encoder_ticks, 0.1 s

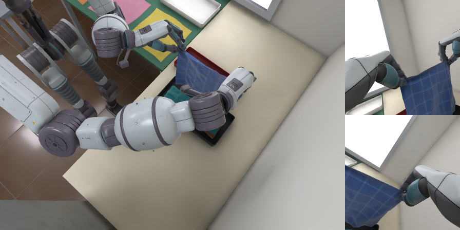R joints 60 4 -44 75 74 -62 -41, 731 257 320, 11 40 -91, 11 91 41, 0, tips 19 52 151, 29 66 153, 6 67 153. L joints 6 12 -29 139 -71 -100 69, 474 260 322, 56 46 -69, -18 -75 -64, 0, tips 20 -49 154, 28 -65 155, 6 -61 154. Torso joints 569. Base. Camera 784 -165 1047, -21 27 -94, 78 63 0
2729,2089,1550,2902,2891,1348,1579,0,19,52,151,29,66,153,6,67,153,2119,2189,1722,3626,1236,911,2834,0,20,-49,154,28,-65,155,6,-61,154,569,0,0,2048

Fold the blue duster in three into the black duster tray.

2729,2088,1550,2902,2890,1349,1579,0,24,64,147,29,58,151,6,64,152,2114,2195,1732,3629,1244,915,2837,0,24,-72,146,28,-47,149,7,-56,151,569,0,0,2048
